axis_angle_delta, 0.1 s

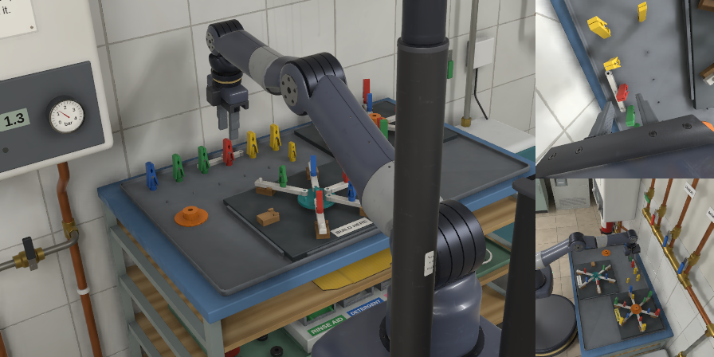R 760 -15 102, 14 0 -99, -99 0 -14, 41. Base. Camera -599 648 772, 77 -43 -47, -51 -86 -6

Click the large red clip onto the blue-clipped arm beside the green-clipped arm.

position: 0.2 0.0 -2.2; rotation: 0.51 -0.86 -0.06 0.4
